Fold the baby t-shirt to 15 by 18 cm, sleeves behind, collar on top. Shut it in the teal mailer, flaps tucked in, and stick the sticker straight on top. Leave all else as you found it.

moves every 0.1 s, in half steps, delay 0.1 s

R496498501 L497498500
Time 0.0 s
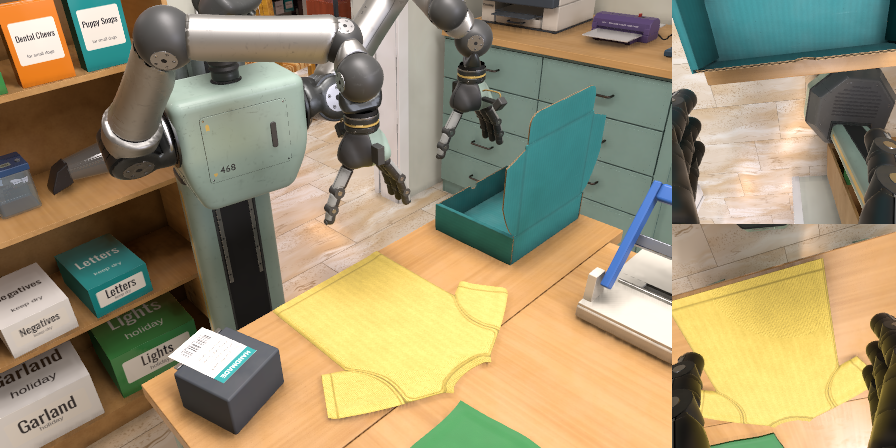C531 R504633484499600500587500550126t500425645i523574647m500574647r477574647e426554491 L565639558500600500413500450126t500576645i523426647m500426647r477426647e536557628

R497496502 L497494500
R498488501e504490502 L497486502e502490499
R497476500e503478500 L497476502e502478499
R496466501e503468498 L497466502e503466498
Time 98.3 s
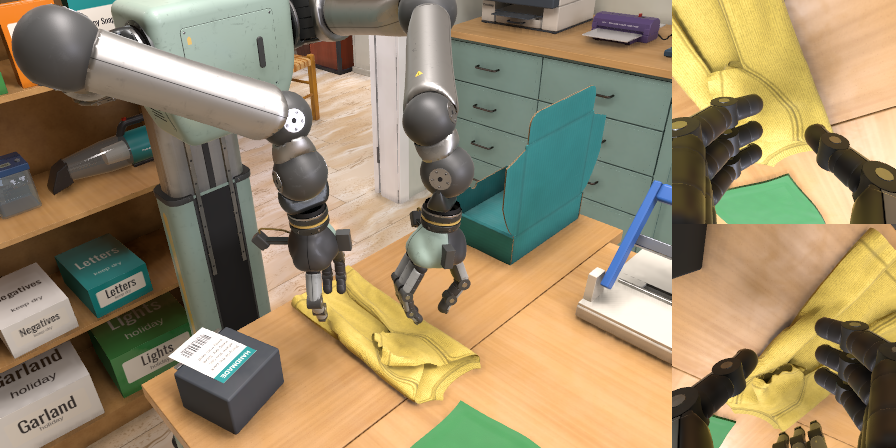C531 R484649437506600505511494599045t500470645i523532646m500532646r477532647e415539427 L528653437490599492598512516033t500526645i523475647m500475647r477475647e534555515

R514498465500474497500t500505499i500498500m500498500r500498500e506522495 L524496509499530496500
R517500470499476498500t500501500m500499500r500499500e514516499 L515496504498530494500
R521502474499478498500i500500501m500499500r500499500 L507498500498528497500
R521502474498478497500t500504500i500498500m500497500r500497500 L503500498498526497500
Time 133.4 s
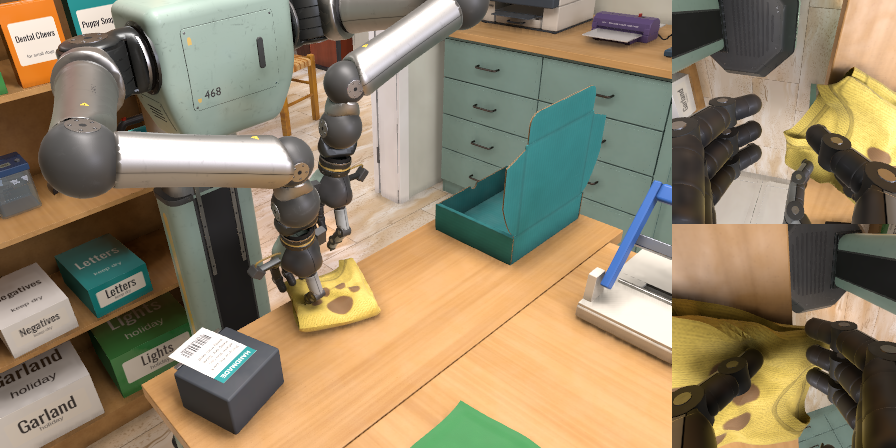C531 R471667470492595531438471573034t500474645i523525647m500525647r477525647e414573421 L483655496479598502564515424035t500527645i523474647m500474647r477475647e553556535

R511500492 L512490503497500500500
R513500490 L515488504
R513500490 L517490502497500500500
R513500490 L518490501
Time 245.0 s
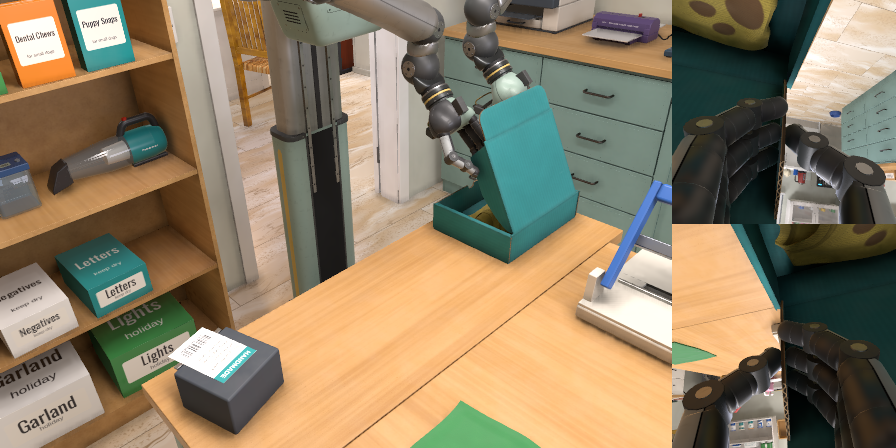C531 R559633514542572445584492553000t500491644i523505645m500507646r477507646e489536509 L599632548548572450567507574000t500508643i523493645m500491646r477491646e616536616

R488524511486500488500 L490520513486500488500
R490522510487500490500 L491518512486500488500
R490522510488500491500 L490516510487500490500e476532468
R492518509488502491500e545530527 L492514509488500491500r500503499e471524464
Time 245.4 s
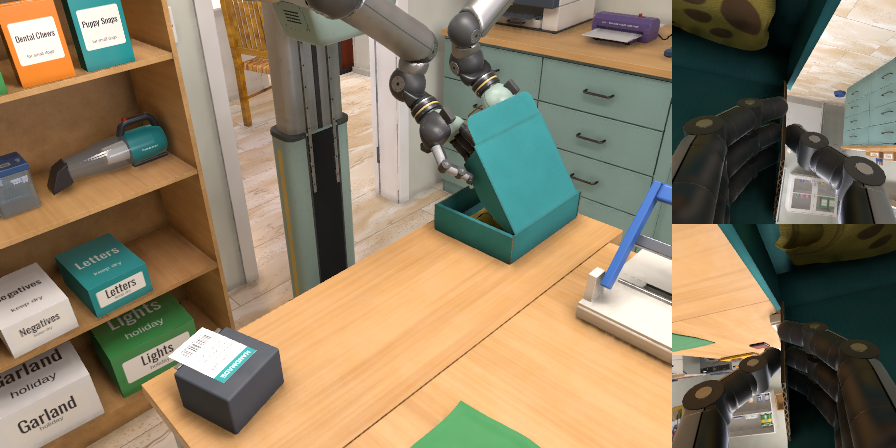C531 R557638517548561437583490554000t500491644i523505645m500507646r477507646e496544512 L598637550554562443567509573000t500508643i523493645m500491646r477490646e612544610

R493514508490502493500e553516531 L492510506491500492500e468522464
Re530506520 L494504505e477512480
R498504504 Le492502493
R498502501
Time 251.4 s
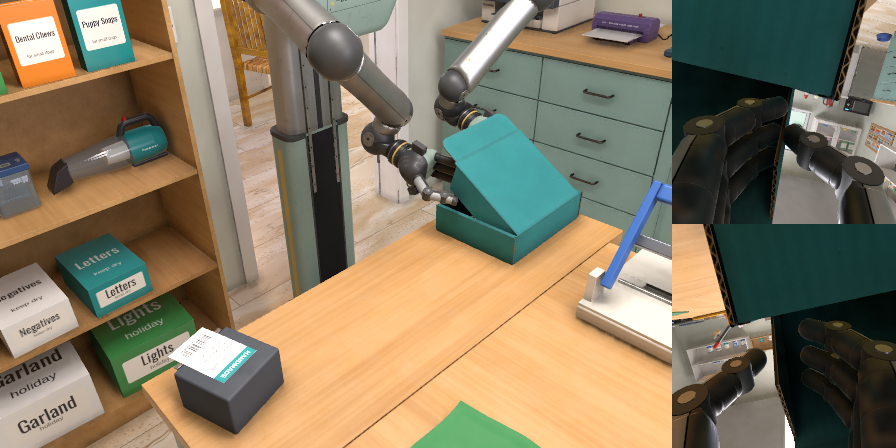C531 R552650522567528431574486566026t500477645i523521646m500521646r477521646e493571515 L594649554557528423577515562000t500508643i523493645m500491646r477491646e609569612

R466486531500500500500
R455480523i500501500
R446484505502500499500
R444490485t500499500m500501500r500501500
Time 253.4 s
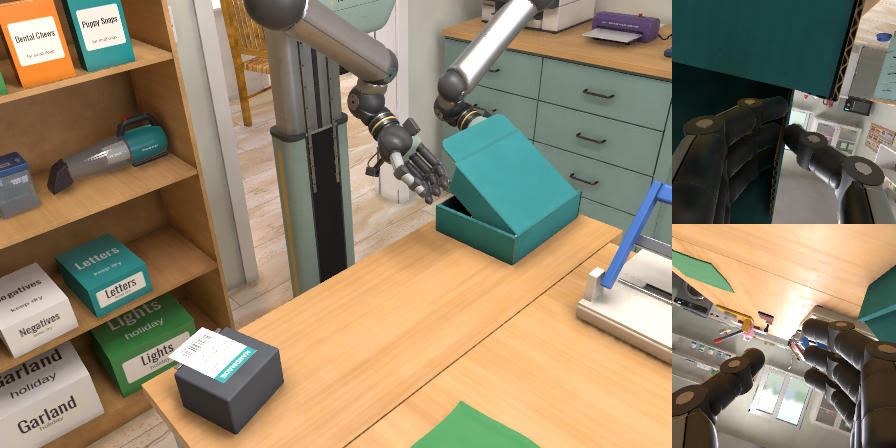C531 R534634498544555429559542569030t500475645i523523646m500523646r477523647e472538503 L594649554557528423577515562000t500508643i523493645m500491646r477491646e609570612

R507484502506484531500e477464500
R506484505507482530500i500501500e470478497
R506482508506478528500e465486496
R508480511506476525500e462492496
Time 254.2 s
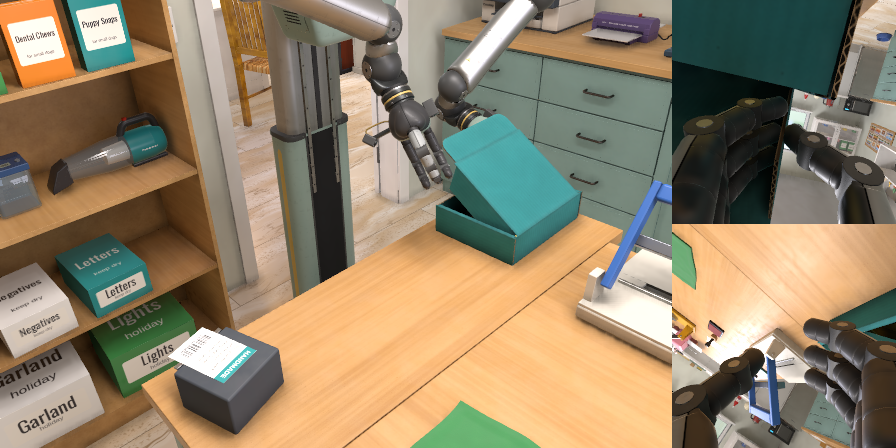C531 R537627501537576446516552584031t500475645i523524647m500524646r477524647e460531502 L594649554557528423577515562000t500508643i523493645m500491646r477490646e609569612

R505476524509472518500
R505474526510472517500
R504472529510470517500
R503472530511470514500
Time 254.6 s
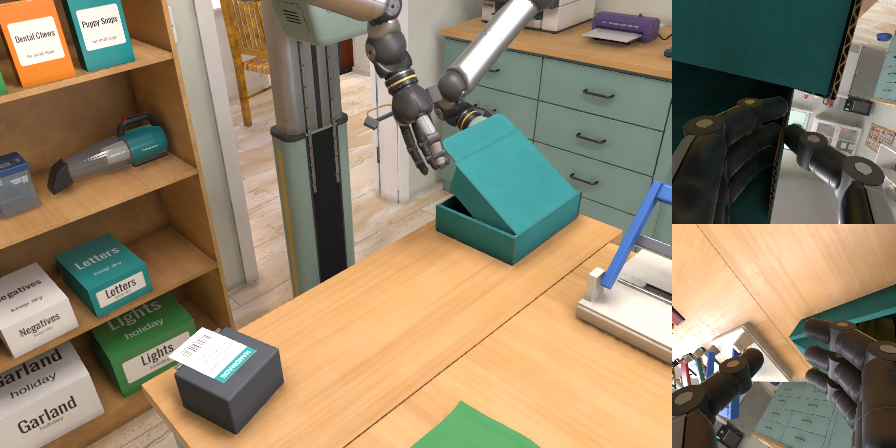C531 R538623506535584459490547588032t500474645i523524647m500524646r477524647e456526503 L594649554557528423577515562000t500508643i523493645m500491646r477490646e609569612

R501472534512470513500
R499472538514470515500t500499500i500501500m500501500r500501500
R499474543516474515500
R503478545516476515500
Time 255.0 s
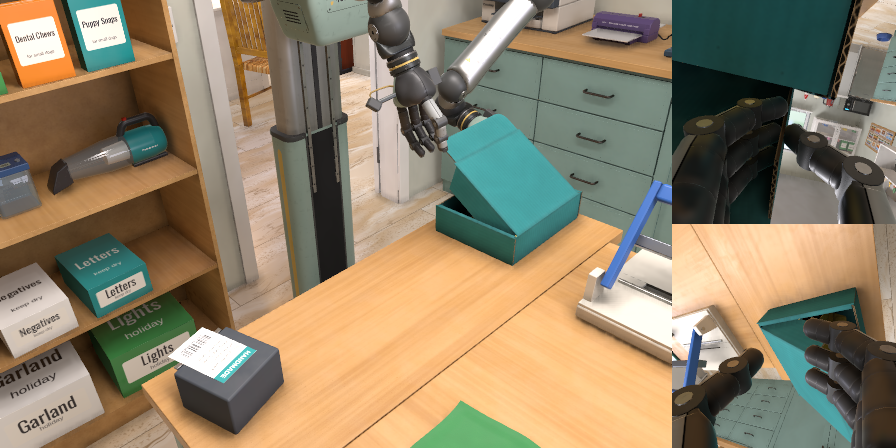C531 R539616514532592478462534586033t500474645i523524647m500525646r477525647e453521504 L594649554557528423577515562000t500508643i523493645m500491646r477490646e609569611

R525488541512480516500e549476509
R547496533506484518500
R560498527499488516500
R562500526497490512500
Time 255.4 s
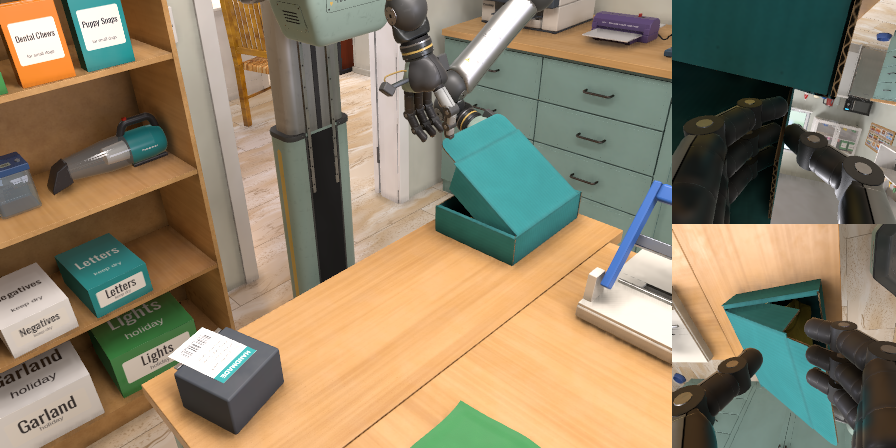C531 R543614522524596488447523582034t500473645i523525647m500525646r477525647e462517506 L594649554557528423577515562000t500508643i523493645m500491646r477490646e609569612

R558500527494490512500
R556500528493490510500
R554500529494490509500
R554502532495492506500
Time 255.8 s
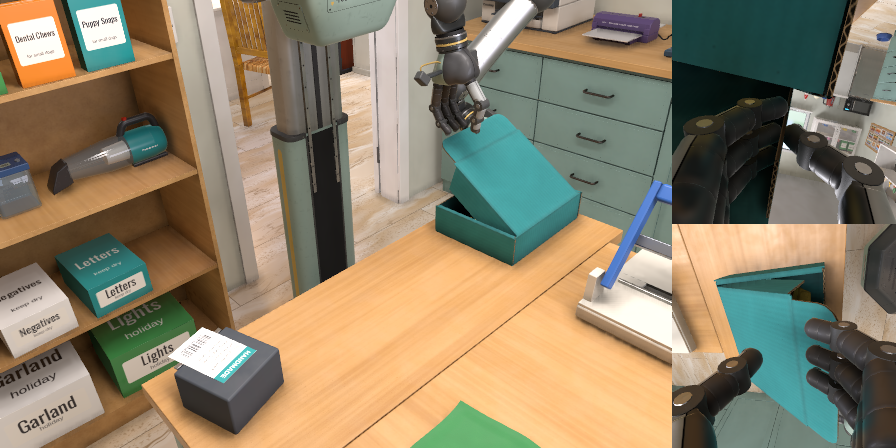C531 R557615527516598486439521577034t500473645i523525647m500525646r477525647e482516511 L594649554557528423577515562000t500508643i523493645m500491646r477490646e609569612

R551502535495494504500
R548502537496496501500e561500535
R542504536e551502532
R535508534
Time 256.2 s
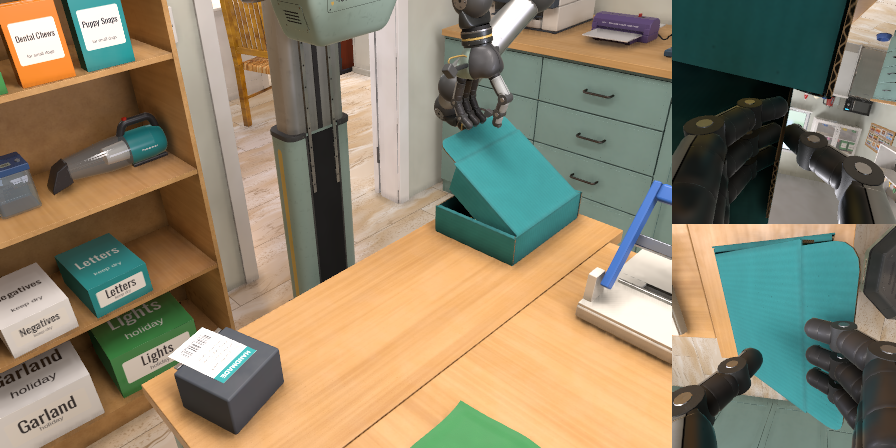C531 R568615534513598484435521573034t500473645i523525647m500525646r477525647e497515519 L594649554557528423577515562000t500508643i523493645m500491646r477490646e609569612

R524512529502502499500
R512516523503504498500
R499516518
R489516516
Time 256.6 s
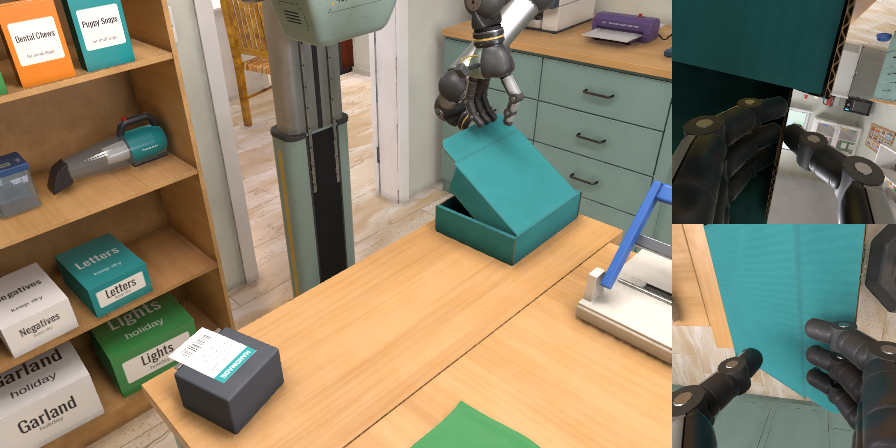C531 R575618541513598484436520574034t500473645i523525647m500525646r477525647e504518523 L594649554557528423577515562000t500508643i523493645m500491646r477489646e609569612

R487512510
R488508507500498500500
hold
R497500502
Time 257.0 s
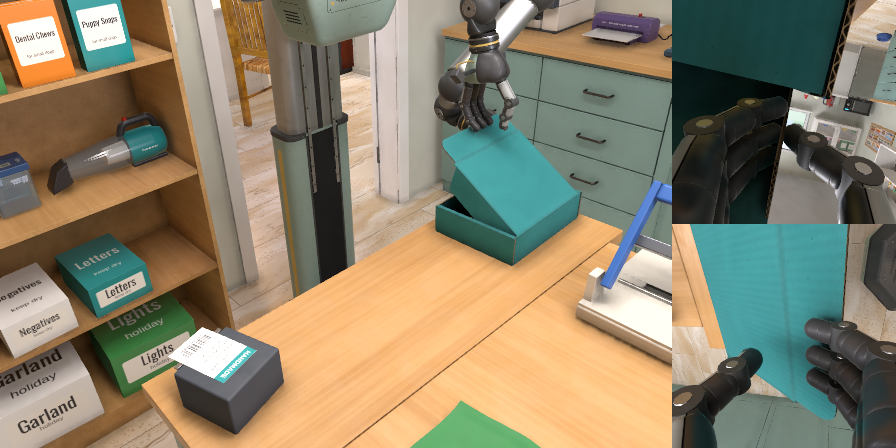C531 R573621543514598485436521574034t500473645i523525647m500525646r477525647e504519522 L594649554557528423577515562000t500508643i523493645m500491646r477489646e609569612

hold
hold
Lm500503499r500505498
hold
hold
R497498500
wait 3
R495502504497500500500
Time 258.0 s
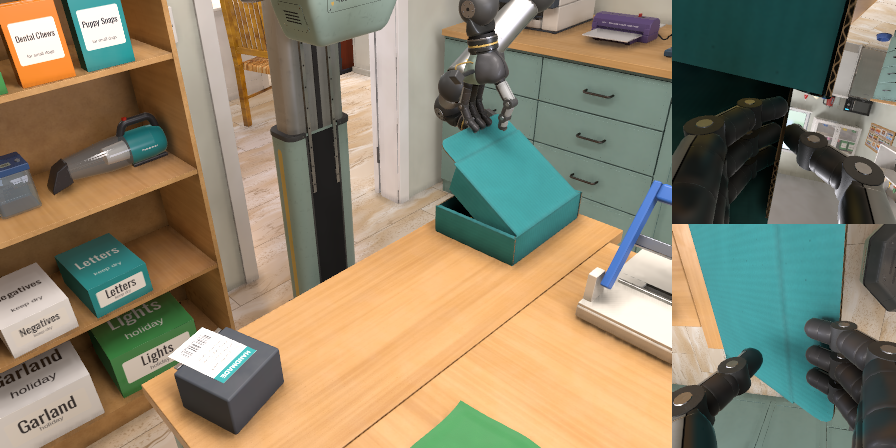C531 R573621543514598485435520574034t500473645i523525647m500525646r477525647e504519522 L594649554557528423577515562000t500508643i523493645m500491646r477490646e609569612

R495506506
R493506508499500498500
R493506508498500497500
R492508509496500498500
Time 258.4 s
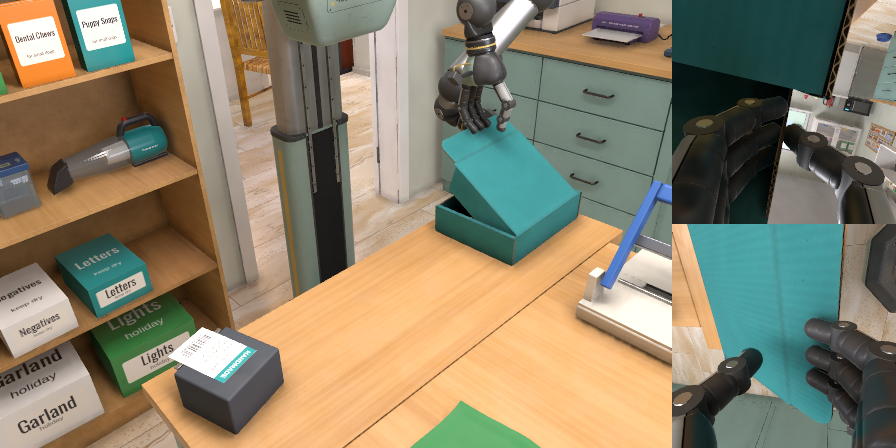C531 R572623544515598483436522573034t500473645i523525646m500525646r477525646e504520522 L594649554557528423577515562000t500508643i523493645m500491646r477490646e609570612

R492510509496500498500 Lt500497499m500503499r500504499
R492510506496500495500 Lt500499500m500501500r500501500
R494510505496500495500 Lt500500499m500499500r500499500
R494508505m500501501 L498496501t500500499i500499500
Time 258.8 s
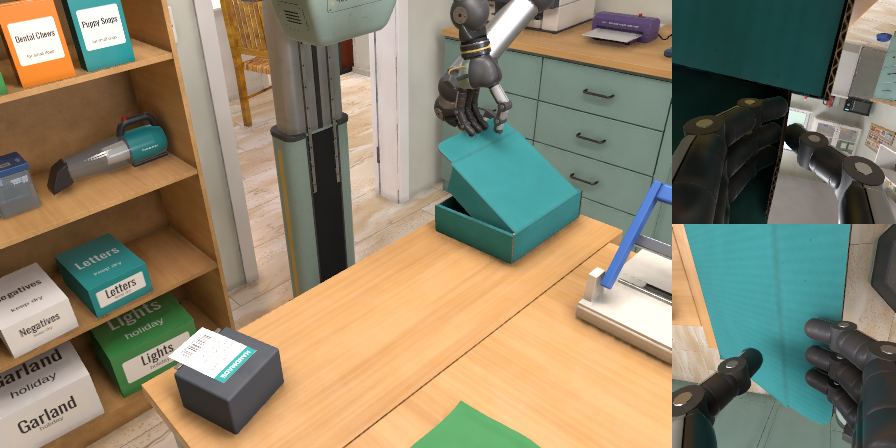C531 R571624545517597481436526573034t500473645i523525646m500525646r477524646e505521522 L594649554557528423577515562001t500509644i523493645m500491646r477489646e609570612

R495506504497500500500 L498494501t500499499i500499500m500500499r500501500
R497504502 L498496504m500499500r500501500
L498498504t500500499i500498500m500498500r500499499
Rr500502500 Lt500505499i500494500m500494500r500495499
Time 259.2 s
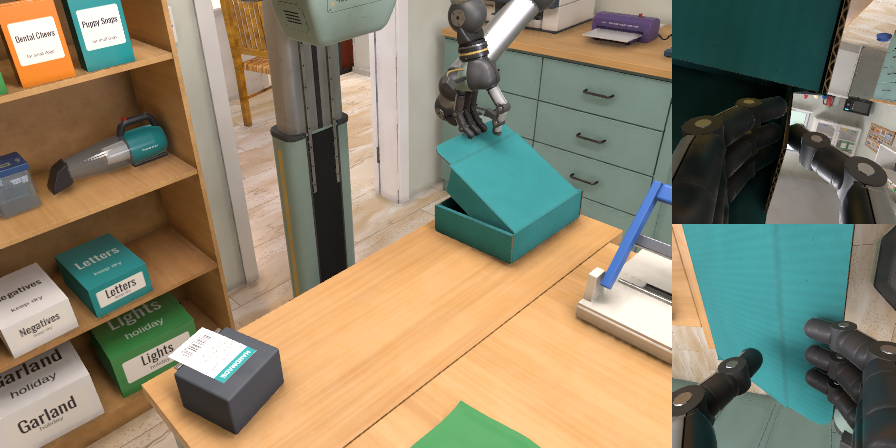C531 R570626546517596479436527572034t500473645i523525646m500525647r477524646e505521523 L595649555557528423577515562002t500510644i523493645m500490645r477488647e609569612

L500498503t500503500i500497500m500498500r500498499
Rr500502501 Lt500506501i500495501m500495501r500496500
L500498503t500508502i500492502m500493501r500494501
L500498503t500509502i500491502m500493501
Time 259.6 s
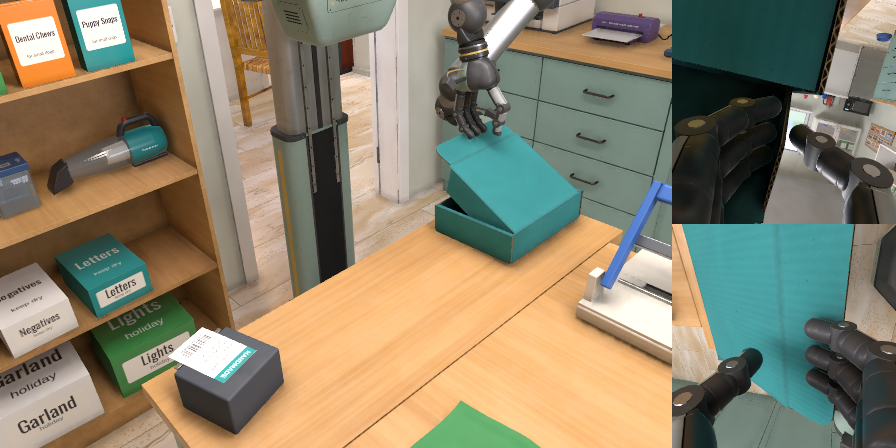C531 R570626546517596479436527572034t500473645i523525646m500525647r477525647e506521523 L595649555557528423577515562011t500514644i523488645m500486646r477484646e609569612

Li500493501
hold
L497498502t500502500
Lm500499500
hold
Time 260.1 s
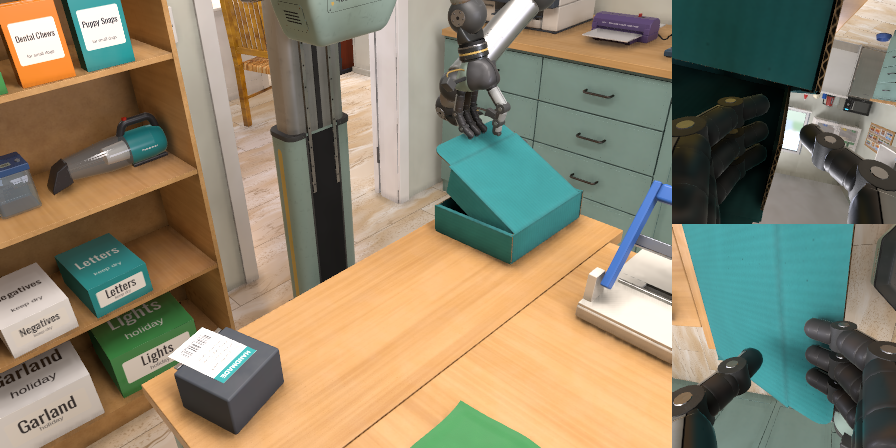C531 R570626546517596479436527572034t500473645i523525646m500525647r477525647e506521523 L595649555557528423577515562025t500522645i523479647m500480647r477479647e609569612

Rr500502500 L497498502
L487494512
R499498498 L480488523
Rm500500499 L479486528498502501500
R502496499 L479488526
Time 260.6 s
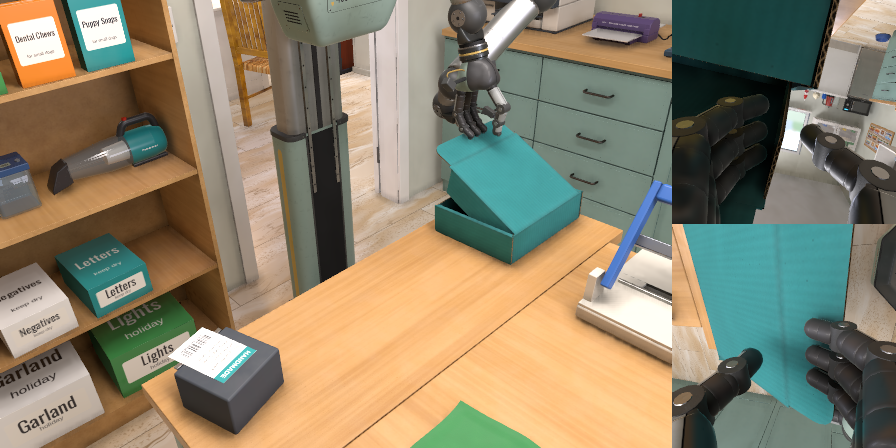C531 R571626545517596479436527572034t500473645i523525646m500525647r477525647e505521523 L593648558557528423577515562025t500522645i523479647m500479647r477479647e611571615

L480490523
R500498497 L484490522t500499500r500501500
R500498497 L486492521i500501500m500501500
R500498497r500499500 L488494517499498498500t500498500i500502500m500502500r500502500
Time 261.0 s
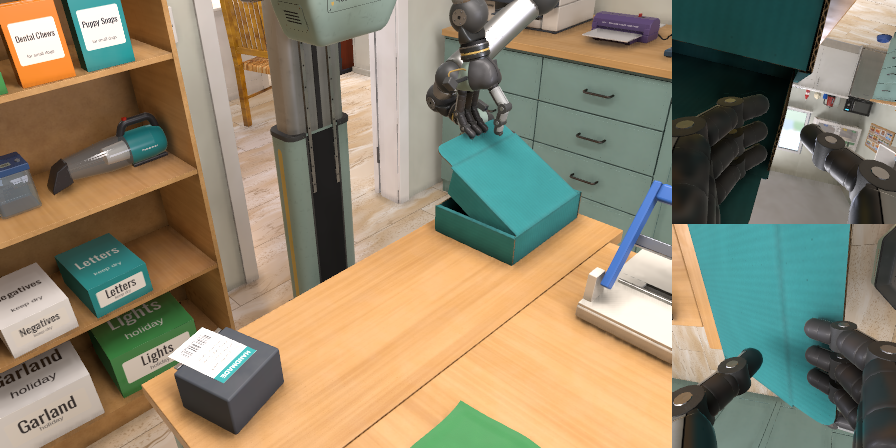C531 R571625545517596479436527572034t500473645i523525646m500525646r477526647e505521523 L589646563556528422577516562025t500522645i523479647m500479647r477480647e614574621

L492496516i500501500m500501500r500501500
L499498518t500495498i500503499m500503499r500503499
L504498519t500497500i500503500m500503500r500503500
L510496520503498498500t500499500i500501500m500501500r500501500
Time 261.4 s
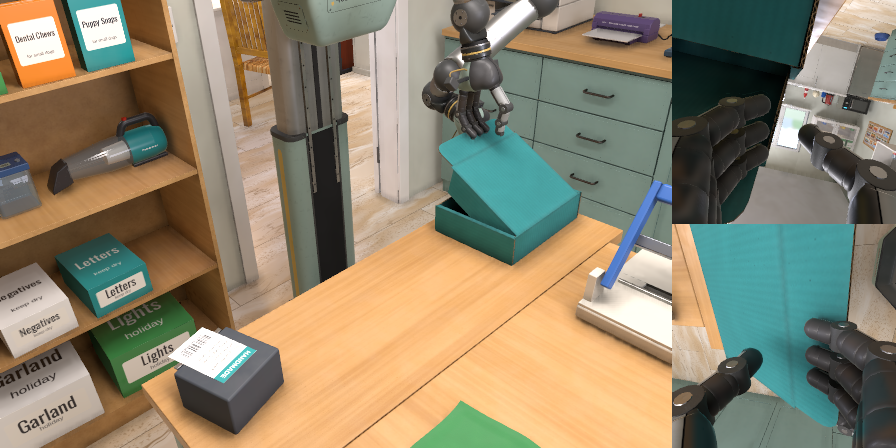C531 R572625544517596479436527572034t500473645i523525646m500525646r477525647e505521523 L588645567557528423577516562022t500520645i523481646m500481646r477481646e615576624

L513496520512496493500t500497500i500502500m500502500r500502500
L514498522520494490500t500499500i500502500m500502500r500502500
L513496518524494489500i500501500m500501500r500501500
L510496517529494488500t500496499i500502500m500502500r500502500
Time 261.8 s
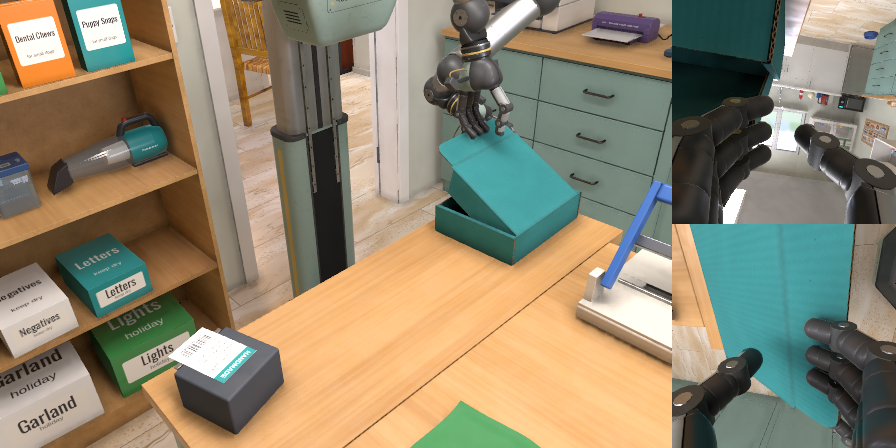C531 R572625544517596479436527572034t500473645i523525646m500525646r477525647e505521523 L592645571560532427575507565016t500517644i523483646m500483646r477484646e618576630

L508496517530496487500t500501500i500499500m500499500r500499500
L506496515533498488500t500498500i500501500m500501500r500501500
L505496514534500489500t500501501
L504494515534504492500t500499500
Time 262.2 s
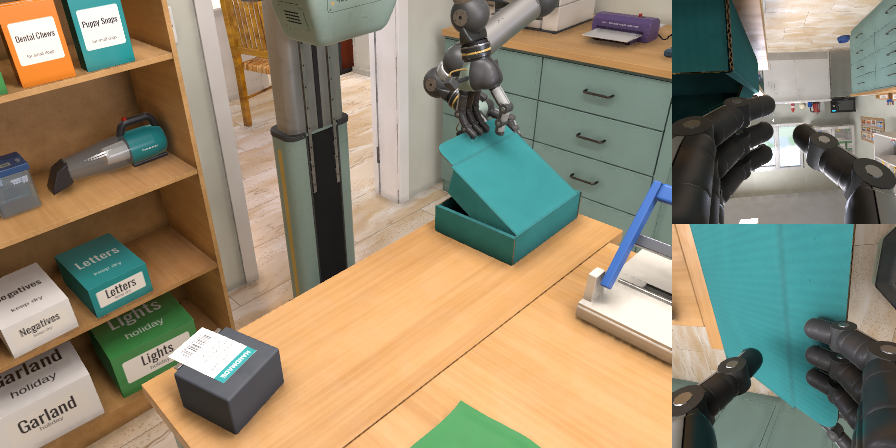C531 R572625544517596479436527572034t500473645i523525646m500525646r477525647e505521523 L594645575566542438573485567015t500516644i523484646m500484646r477484646e621580643

L502494513534508492500t500496498i500502499m500502499r500502499
L504494512534508492500t500499500i500501500m500501500r500501500
L504494512534510495500
L504494512533514498500t500498500i500501500m500501500r500501500
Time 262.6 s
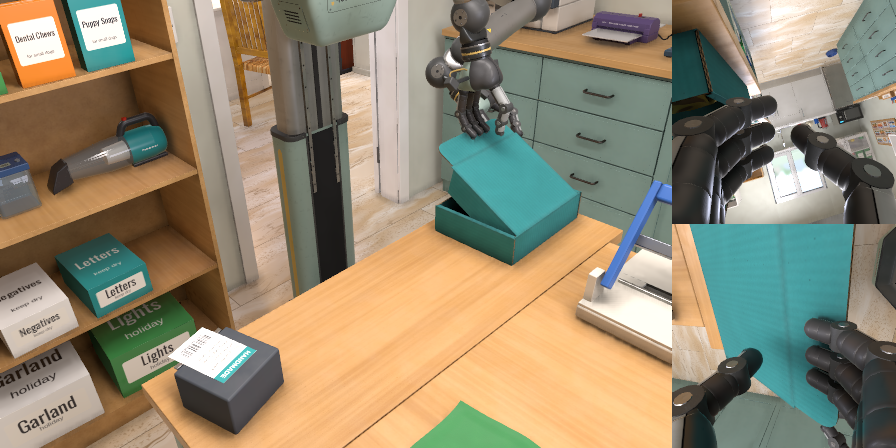C531 R572625544517596479436527572034t500473645i523525646m500525646r477525647e505521523 L596644578567554449573464558011t500514644i523486646m500485646r477486646e620586657

L502494509530518497500t500494498i500503499m500503499r500503499
L502496506530520497500t500501501i500500501m500500501r500500501
L501496504529522498500t500501500i500499500m500499500r500499500
R496498501 L500494503527524500500t500498500i500501500m500501500r500501500
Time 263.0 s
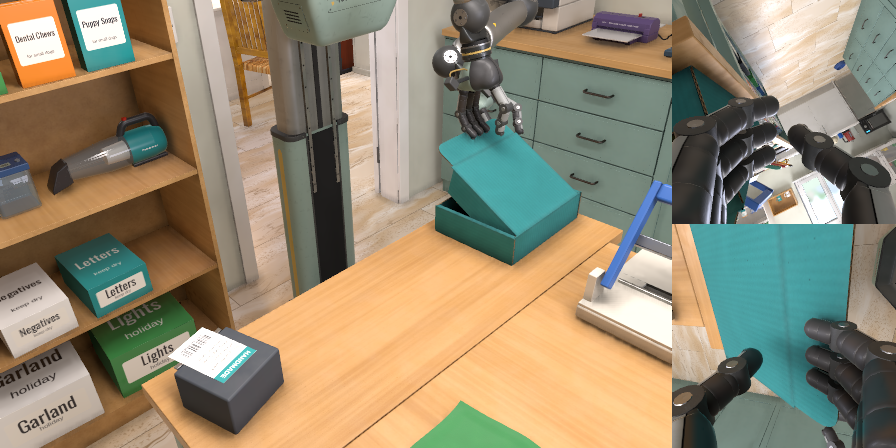C531 R572625545517596479436527572034t500473645i523525646m500525646r477525647e505521523 L597644580562565456579452538008t500512643i523487646m500487646r477487646e616593672

L499494498524528499500t500502501i500501500m500501500r500501500
L498496497522530499500t500501501
L499494496518530497500t500499500
L501496494515532496500t500501500
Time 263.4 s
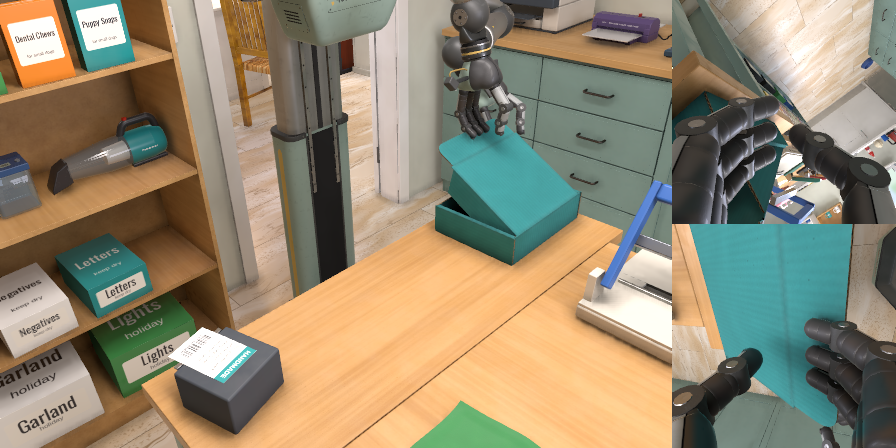C531 R571625545517596479436527572034t500473645i523525646m500525646r477525647e505521523 L597644580552574458584448512009t500514644i523487646m500487646r477487646e604605686

L504498495512534496500
L504498495511534494500t500501500i500501500m500501500
L504498495508534491500t500497500r500501500
L505498494506534491500t500500501
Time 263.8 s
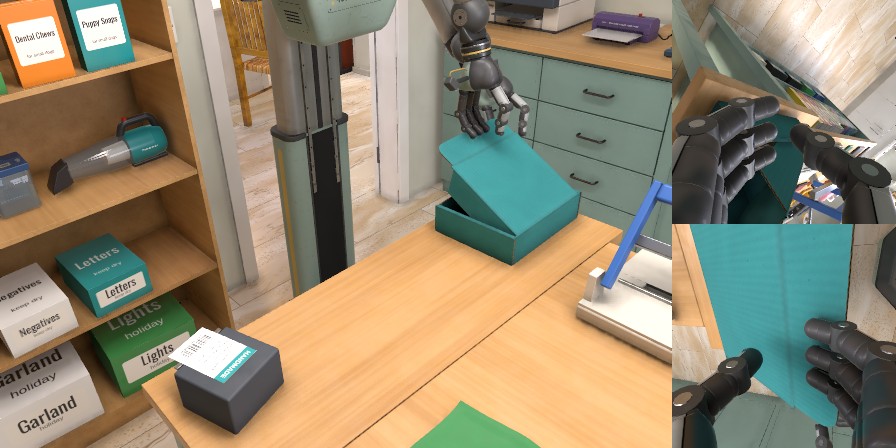C531 R572625545517596479436527572034t500473645i523525646m500525646r477525647e505521523 L598645579542578454583447486009t500514644i523487646m500487646r477487646e579620693

L505500494504534489500t500498500i500501500m500501500
L504502495500534487500t500501500e438518481
L502502493499534486500
L500504490498532484500
